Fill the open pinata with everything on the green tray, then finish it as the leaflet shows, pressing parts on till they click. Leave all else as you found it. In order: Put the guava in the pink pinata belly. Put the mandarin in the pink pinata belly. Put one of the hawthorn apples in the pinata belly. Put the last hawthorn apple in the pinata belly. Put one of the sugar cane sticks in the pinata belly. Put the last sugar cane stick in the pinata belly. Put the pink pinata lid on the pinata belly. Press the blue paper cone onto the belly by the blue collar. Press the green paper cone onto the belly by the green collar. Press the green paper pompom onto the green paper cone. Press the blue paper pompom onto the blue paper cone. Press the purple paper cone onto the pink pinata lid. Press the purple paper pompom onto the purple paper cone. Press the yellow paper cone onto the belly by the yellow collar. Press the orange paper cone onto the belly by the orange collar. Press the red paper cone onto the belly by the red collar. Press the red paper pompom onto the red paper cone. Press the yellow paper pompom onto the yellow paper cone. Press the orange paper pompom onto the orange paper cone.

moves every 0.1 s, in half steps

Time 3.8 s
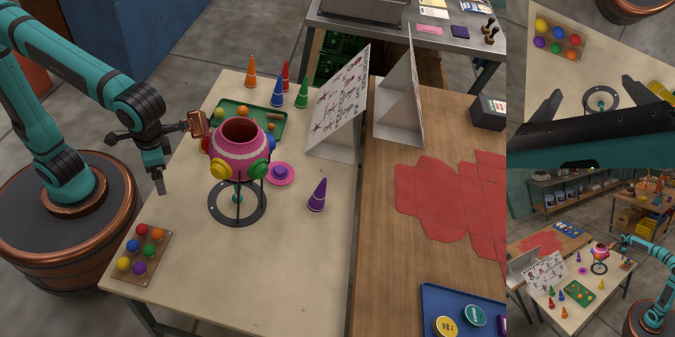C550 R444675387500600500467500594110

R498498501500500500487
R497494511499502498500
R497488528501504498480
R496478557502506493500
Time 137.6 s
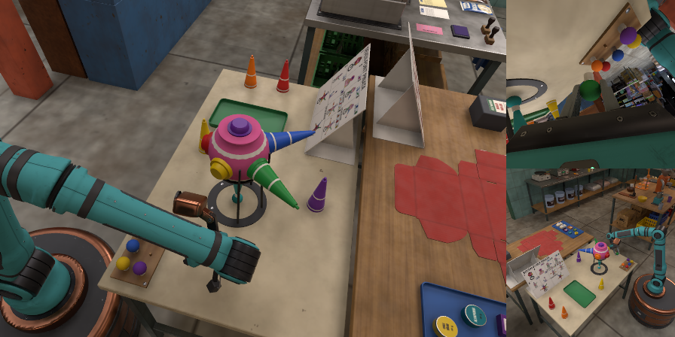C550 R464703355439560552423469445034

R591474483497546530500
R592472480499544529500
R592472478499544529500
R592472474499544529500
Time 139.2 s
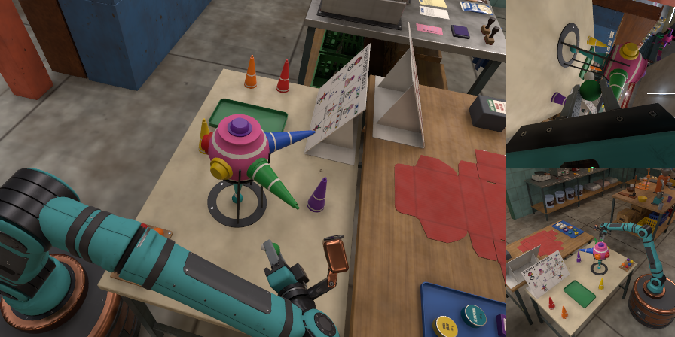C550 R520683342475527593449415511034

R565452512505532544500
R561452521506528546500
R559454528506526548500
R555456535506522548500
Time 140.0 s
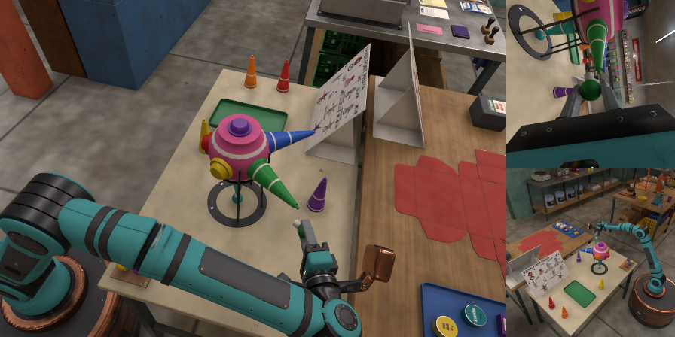C550 R538670350490513599500401513034

R522476529506510530500
R513486519
R505490511503504510500
hold
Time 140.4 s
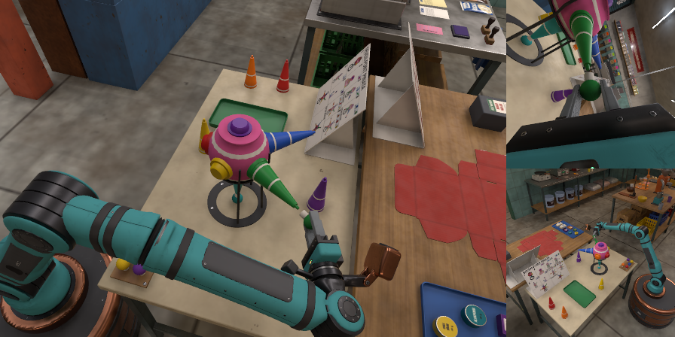C550 R541668354493510599513401511034

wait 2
R498498501
hold
R493498506495500497500
R488500511492502494500
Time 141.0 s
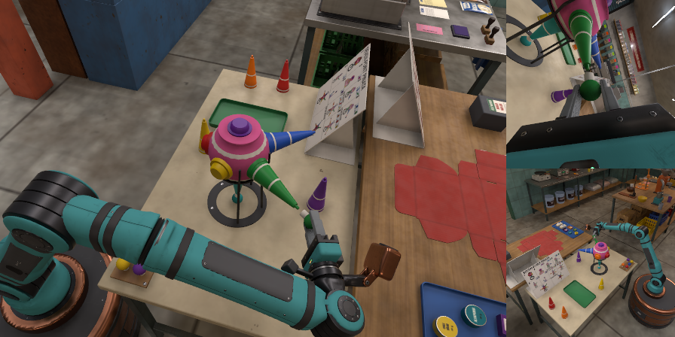C550 R541668354493510599513402511034

R482498517492502494500
R480498520
R482496519
R482496519498500499500
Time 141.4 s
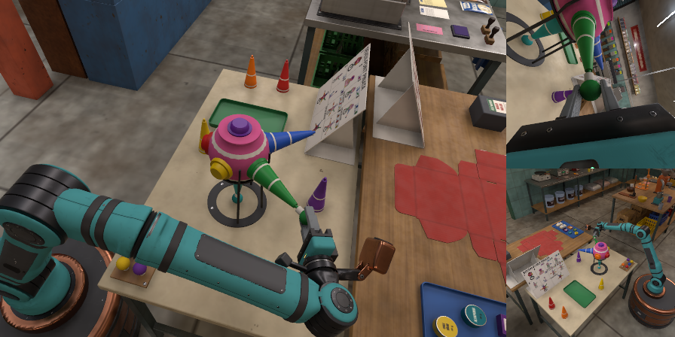C550 R539668357494513599511402514034

R484498519
R486498516
hold
hold
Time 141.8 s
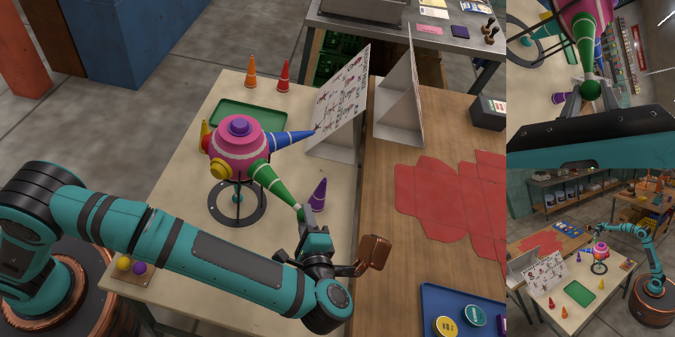C550 R537668359495513599511402514034

R493498506
hold
hold
R497498503
R499498498
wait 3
R497498503
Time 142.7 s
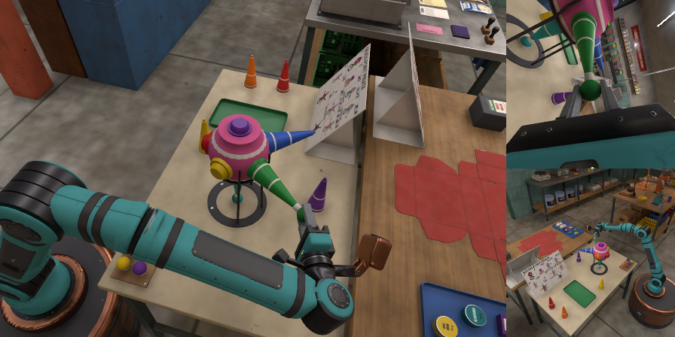C550 R538668359494513599511402514034

R495498503500500500515
R495498505500500500514
hold
hold
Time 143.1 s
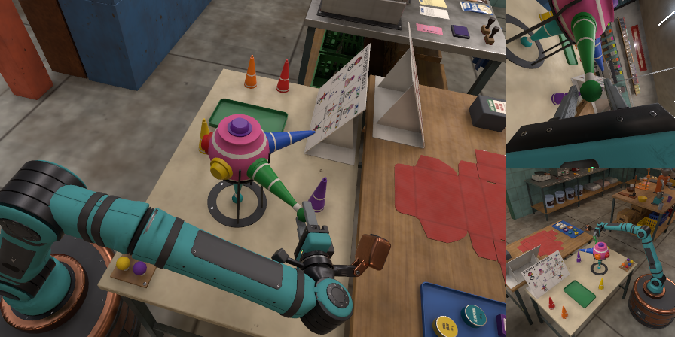C550 R537668359494513599511402514048

R498496499
R499494480
R501492456
R503488423498500499503
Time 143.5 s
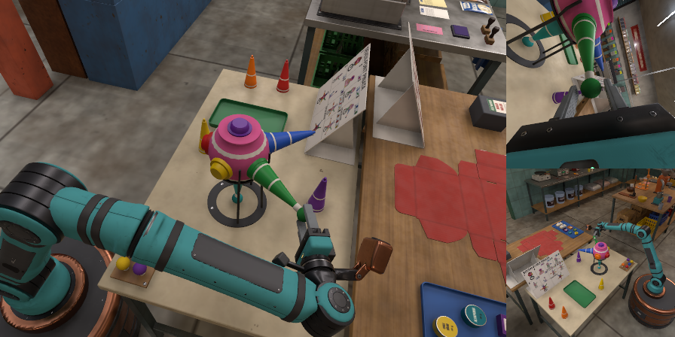C550 R538667355494513599511402514048

R496486396497502497500
R474492377494506493495
R450500370489512488493
R426508374485516483500
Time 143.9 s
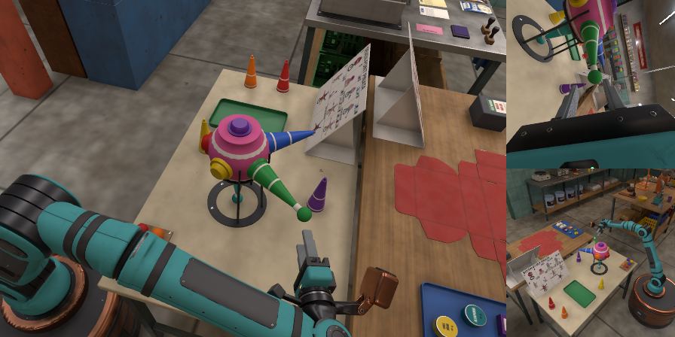C550 R534667337499517599508402517044

R409514381480520478500
R397520390478522477500
R391524396477522475500
R385528400475522475500
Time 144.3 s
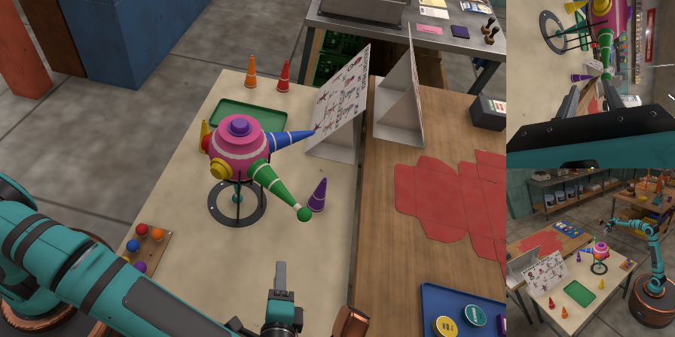C550 R519670319513526596499404527044

R384530402475522475503
R382532404475522475500
R381532407473522476496
R381532407473522476500
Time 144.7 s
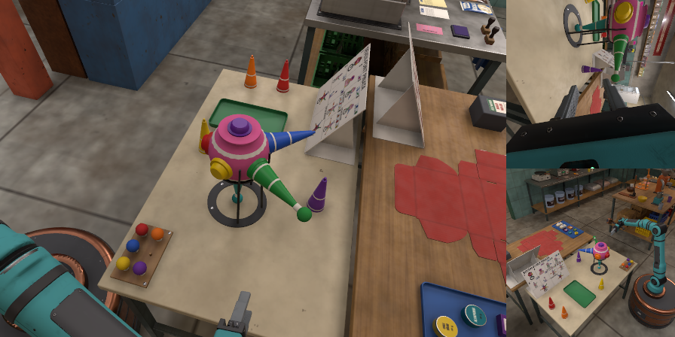C550 R501675304528535589490409539043

R379532407473522476500
R381532407475522475500
R381532407475522475500
R382532404475522475500
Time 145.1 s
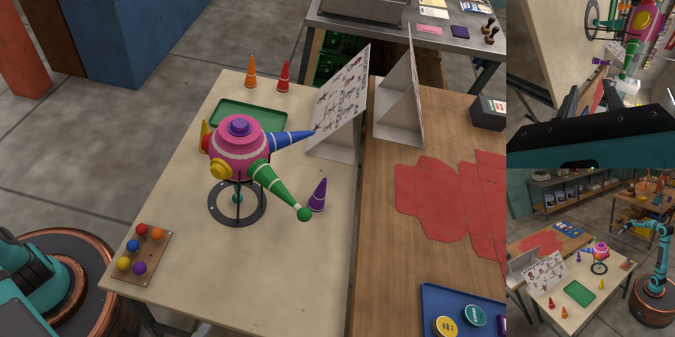C550 R483680290544541580484416552043

R384532402473524476500
R383530400475524475500
R385528398475526475500
R386526395475526475500
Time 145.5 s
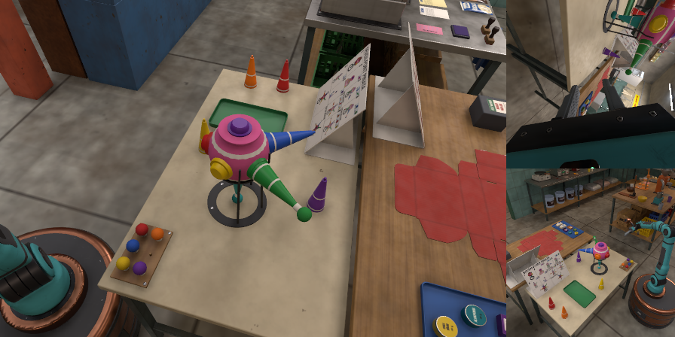C550 R466686274559544568481426565043

R388524395477526475500
R390522392477526475500
R389522390477524475500
R389520390477524475500
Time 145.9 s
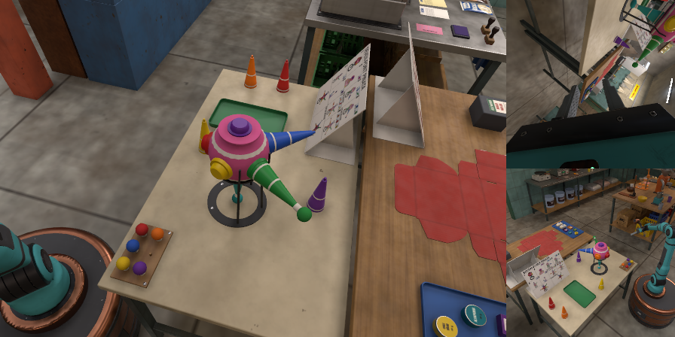C550 R449689257574541553481437575043

R387520391477524475500
R388520393478526477500
R384522394478526477500
R380522397476526477500
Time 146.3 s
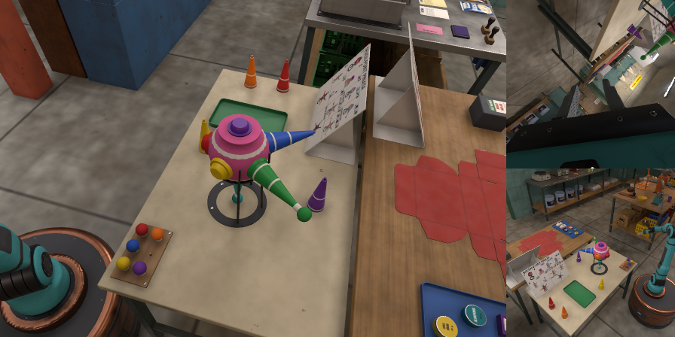C550 R432693241585536538484449585043

R379524401476524477500
R379522409474524478500
R386522418476522479500
R402518434480520485500
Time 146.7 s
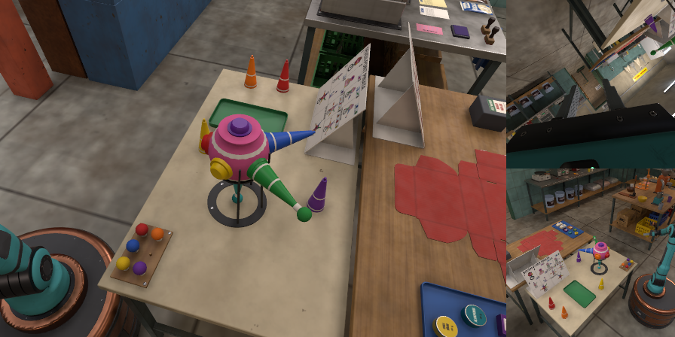C550 R414697227593530523490462592043

R423514450484516488500
R451508469
hold
hold
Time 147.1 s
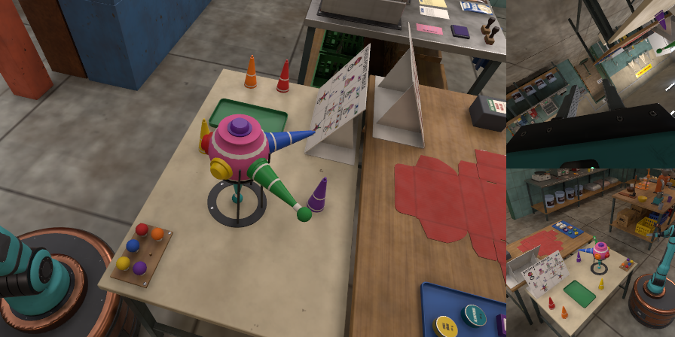C550 R406698222595527516493467594043

hold
R498498501498500501500
hold
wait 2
B502503500
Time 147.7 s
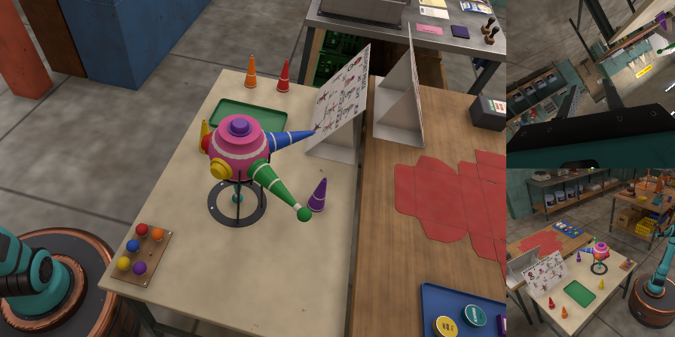C550 R406698222595527516493468595043

B505508500
B510514500
B514520500
B518526500
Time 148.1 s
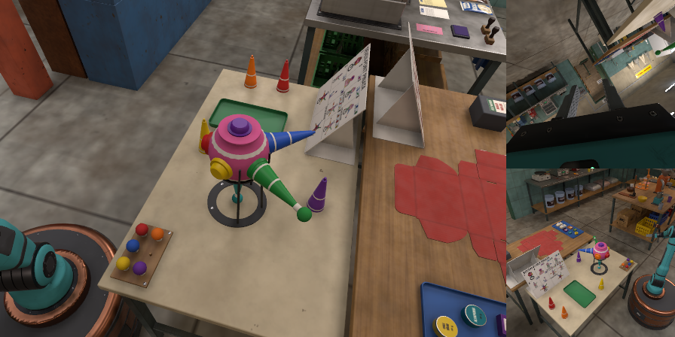C550 R407698227595527516493468595043

B521532500
B525538500
B529543500
B532547500
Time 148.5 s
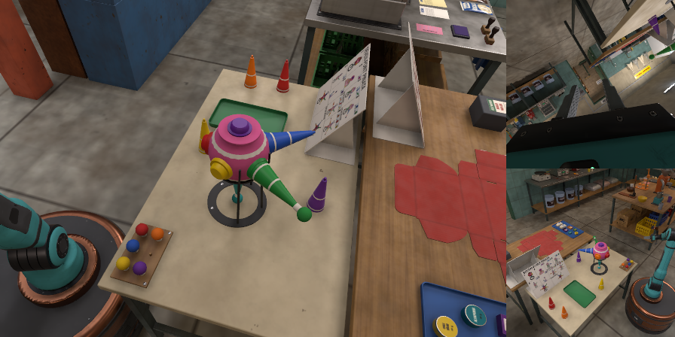C550 R412698245595527516493468595043

B534550500
B537554500
B539558500
B541560500
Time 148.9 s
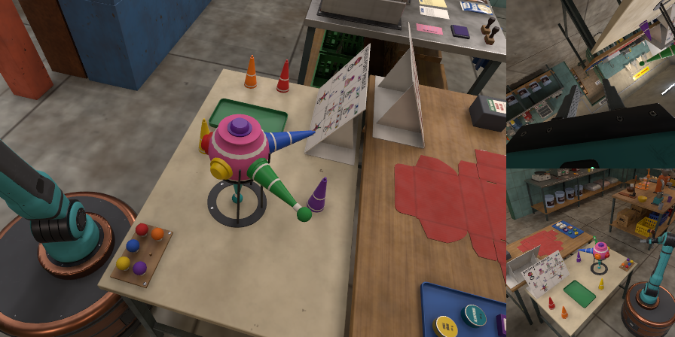C550 R419698270595527516493468595043

B541562500
B542563500
B543564500
B544564500
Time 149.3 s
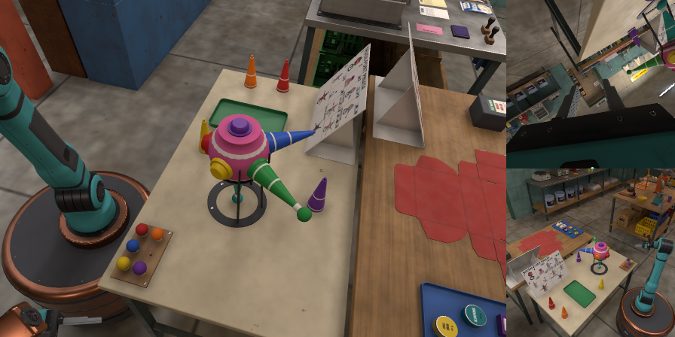C550 R426698300595527516493468595043

B544564500
B542563500
B541561500
B539559500
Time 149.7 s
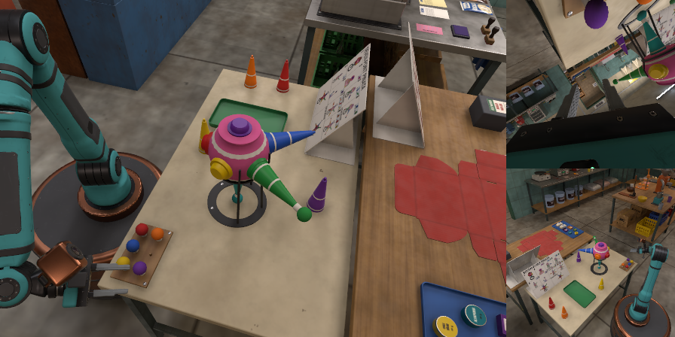C550 R434698330595527516493468595043

B538556500
B536553500
B533549500
B530544500
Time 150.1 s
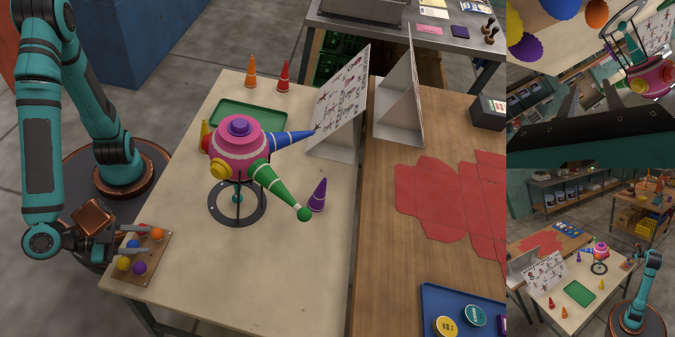C550 R441698355595527516493468595043

B526539501
B523534501
B520529500
B516523499
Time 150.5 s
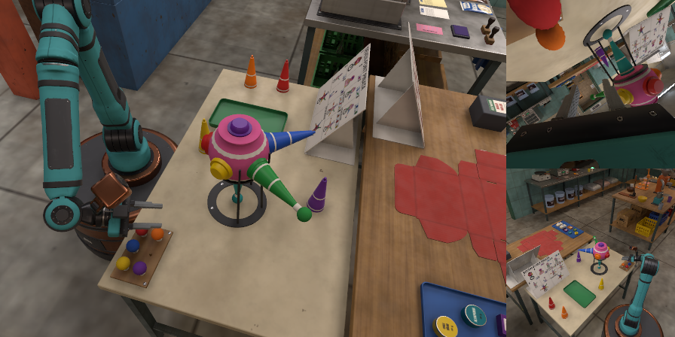C550 R446698372595527516493468595043

B512517500
B507511500
B503506500
hold
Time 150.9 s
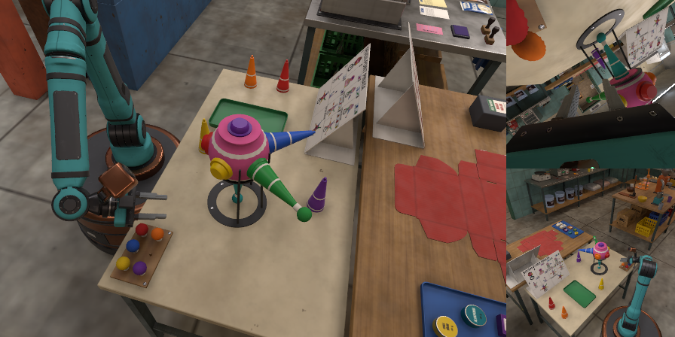C550 R448698378595527516493468595043

hold
hold
hold
R486502495496502501500
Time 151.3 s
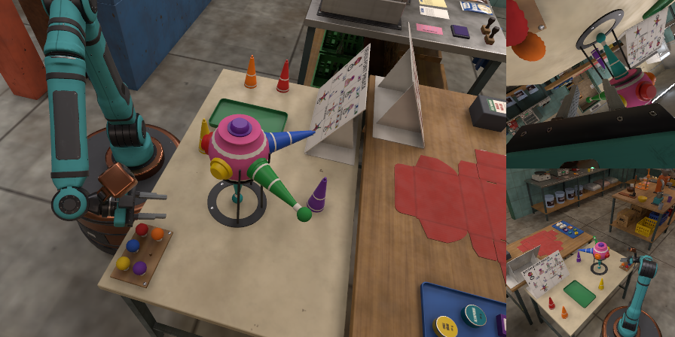C550 R447698378595527516493468595043

R470508487492506502500
R445516477488510503500
R421520467484514502500
R402522457478516504500
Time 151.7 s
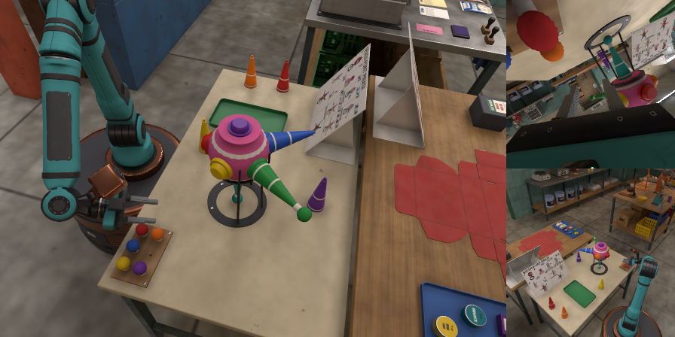C550 R439701375595529509499474597043

R388522448477518506500
R381526446475520507500
R381534446473522507500
R399552452473520507500
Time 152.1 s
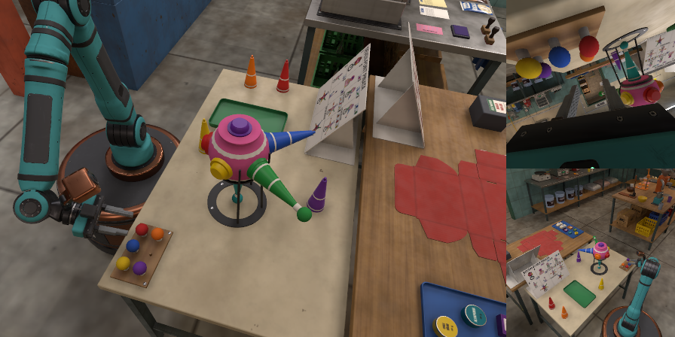C550 R422705366595532495509488599043

R421568458475520507500
R451570469481516507500
R472560480485512506500
R485540491
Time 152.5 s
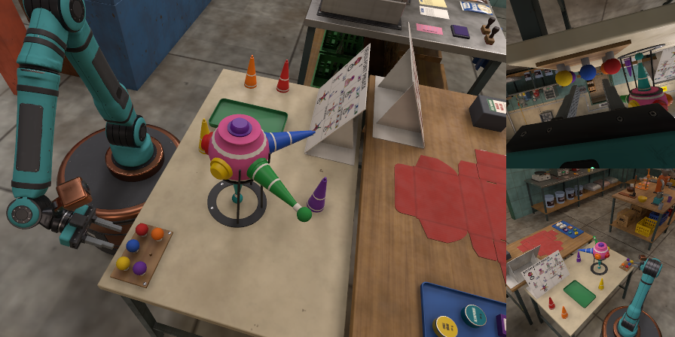C550 R414715361593533484517499598043

hold
hold
hold
R501498502
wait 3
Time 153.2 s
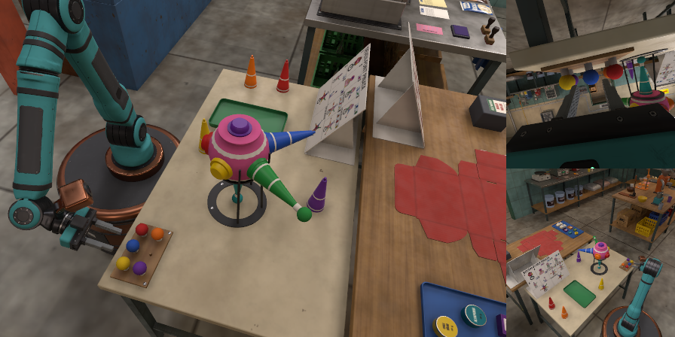C550 R413717361592534483518500598043

R501498502
R503498503
hold
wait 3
R504500501500506500500
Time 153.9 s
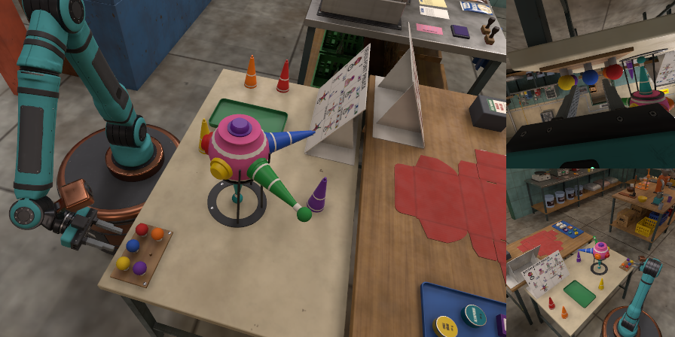C550 R414717361592534483518500598043

R511502501500514500500
R525506500500524500500
R537512499500530500500
R550518493500526500500
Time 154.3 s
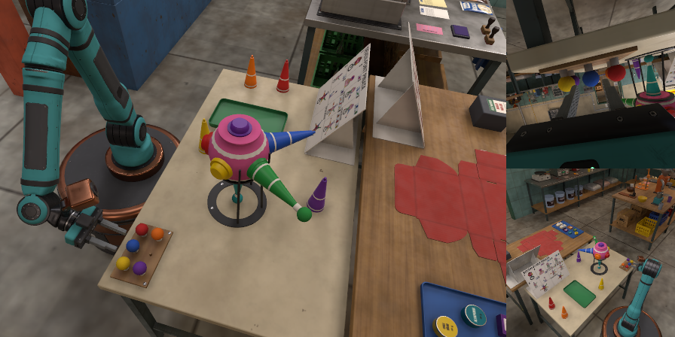C550 R416718361590534474527500596043

R557520487500518500500
R550518485
R540514488
R525508492
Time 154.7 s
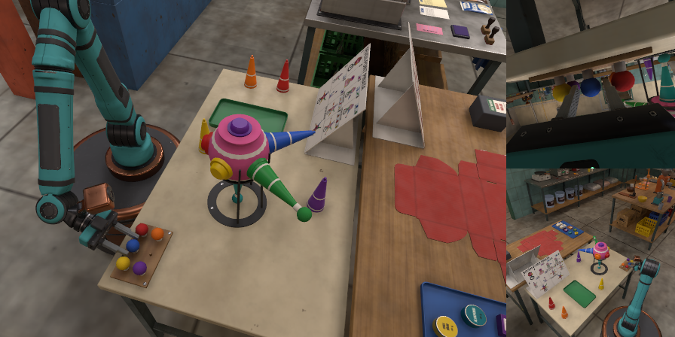C550 R425722359588534467535500594043

hold
R504500499
R501498502500500500460
R499498502500500500460
